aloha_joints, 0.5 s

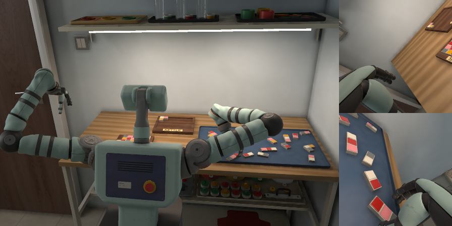R joints 151 102 -125 132 -139 157 -63, 362 -377 877, 0 0 -100, -68 -74 0, 48, tips 13 9 105, 18 70 106, 3 69 105. L joints 114 139 -45 117 159 -114 56, 334 420 1092, 0 0 -100, -100 0 0, 81, tips 13 10 103, 18 -89 104, 3 -90 105. Torso joints 83. Base. Camera -880 -293 1643, 90 16 -41, 16 -99 -3
[1.987, 2.423, -0.780, 2.036, 2.776, -1.997, 0.984, 1.00, 0.013, 0.010, 0.103, 0.018, -0.089, 0.104, 0.003, -0.090, 0.105, 2.637, 1.779, -2.175, 2.312, -2.419, 2.743, -1.096, 0.60, 0.013, 0.009, 0.105, 0.018, 0.070, 0.106, 0.003, 0.069, 0.105, 0.083, 0.000, 0.000, 0.000]

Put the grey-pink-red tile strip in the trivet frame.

[1.987, 2.423, -0.780, 2.036, 2.776, -1.998, 0.983, 1.00, 0.013, 0.010, 0.103, 0.018, -0.089, 0.104, 0.003, -0.090, 0.105, 2.538, 1.776, -2.133, 2.329, -2.350, 2.621, -0.976, 0.41, 0.013, 0.017, 0.104, 0.018, 0.059, 0.105, 0.003, 0.062, 0.105, 0.083, 0.000, 0.000, 0.000]
